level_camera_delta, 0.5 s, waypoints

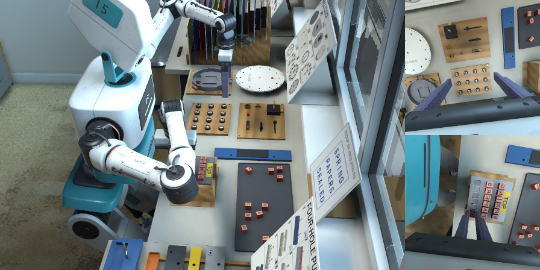R -129 1092 1174, 0 100 0, 99 0 -11, 18. L 48 1012 1578, 0 100 0, -12 0 -99, 128. Base. Camera 1958, -3 62 78, 100 5 0

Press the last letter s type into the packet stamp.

R501509499500500500482 L500500500 B500500500
